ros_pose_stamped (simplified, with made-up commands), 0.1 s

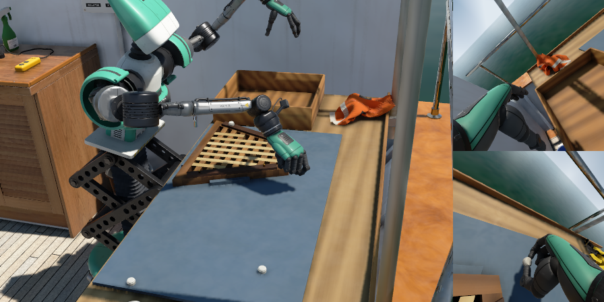R 658 -239 900, 0 0 -100, 93 -37 0, 6, tips 18 31 107, 18 61 108, 7 44 68, -10 41 60, -21 40 55. L 462 473 1101, 0 0 -100, -100 0 0, 96, tips 15 12 123, 21 -106 124, 4 -106 125, -12 -107 122, -28 -104 102. Base. Camera 923 -1483 1677, -31 82 -48, 95 32 -6
right_pose: {position: {x: 0.6577, y: -0.2392, z: 0.9003}, orientation: {x: -0.828, y: -0.561, z: 0.002, w: 0.001}}
right_gripper: {position: 0.0063}
right_thumb: {thumb_x: 0.0177, thumb_y: 0.0312, thumb_z: 0.1068}
right_index: {index_x: 0.0180, index_y: 0.0612, index_z: 0.1076}
right_middle: {middle_x: 0.0067, middle_y: 0.0437, middle_z: 0.0679}
right_ring: {ring_x: -0.0099, ring_y: 0.0415, ring_z: 0.0603}
right_little: {little_x: -0.0215, little_y: 0.0402, little_z: 0.0548}
left_pose: {position: {x: 0.4617, y: 0.4727, z: 1.1013}, orientation: {x: 0.707, y: -0.707, z: 0.000, w: 0.001}}
left_gripper: {position: 0.0960}
left_thumb: {thumb_x: 0.0151, thumb_y: 0.0120, thumb_z: 0.1231}
left_index: {index_x: 0.0211, index_y: -0.1057, index_z: 0.1242}
left_middle: {middle_x: 0.0040, middle_y: -0.1062, middle_z: 0.1253}
left_ring: {ring_x: -0.0125, ring_y: -0.1069, ring_z: 0.1215}
left_little: {little_x: -0.0281, little_y: -0.1044, little_z: 0.1022}
base: {forward: 0.0000, left: 0.0000, turn_left: 0.000}

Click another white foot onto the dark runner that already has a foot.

right_pose: {position: {x: 0.6415, y: -0.2028, z: 0.9089}, orientation: {x: -0.827, y: -0.561, z: 0.002, w: 0.002}}
right_gripper: {position: 0.0033}
right_thumb: {thumb_x: 0.0177, thumb_y: 0.0324, thumb_z: 0.1060}
right_index: {index_x: 0.0189, index_y: 0.0578, index_z: 0.1062}
right_middle: {middle_x: 0.0067, middle_y: 0.0437, middle_z: 0.0681}
right_ring: {ring_x: -0.0101, ring_y: 0.0417, ring_z: 0.0602}
right_little: {little_x: -0.0211, little_y: 0.0401, little_z: 0.0549}
left_pose: {position: {x: 0.4618, y: 0.4730, z: 1.1011}, orientation: {x: 0.707, y: -0.707, z: 0.000, w: 0.002}}
